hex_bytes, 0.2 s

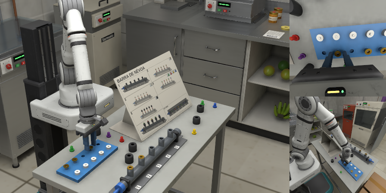R -232 948 1399, 0 100 0, -52 0 -85, 34. Camera 987, 0 46 89, 100 1 0

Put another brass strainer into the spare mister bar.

800800800800800800BFB
